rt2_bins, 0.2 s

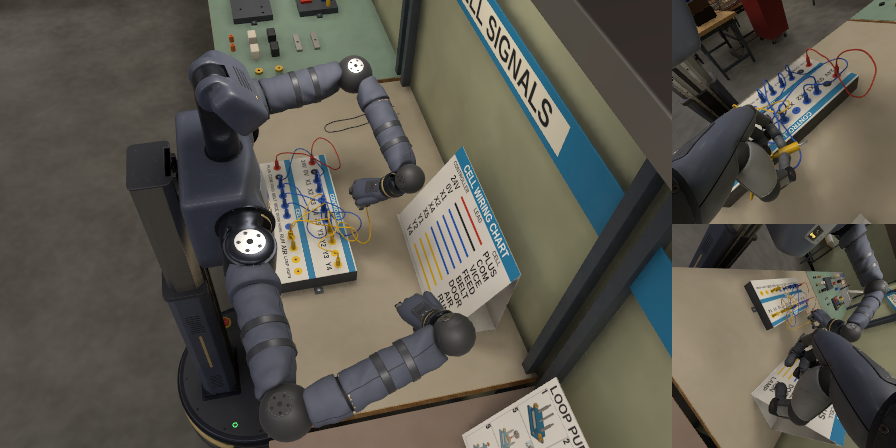R 387 -391 291, 24 12 -96, -40 92 1, 13, tips 18 27 107, 18 67 107, 7 43 74, -10 40 66, -22 39 60. L 403 100 135, 9 28 -95, 94 -34 -2, 0, tips 18 -35 105, 19 -56 108, 6 -45 62, -10 -43 56, -22 -42 51. Base. Camera 96 -918 1385, 13 60 -79, 98 -20 1

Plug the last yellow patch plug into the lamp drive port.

0 128 128 128 128 128 128 220 128 128 128 128 128 128 128 128 128 128 128 128 128 128 128 94 110 145 94 143 119 254 128 126 126 129 130 126 128 128 128 128 128 128 128 128 128 128 128 128
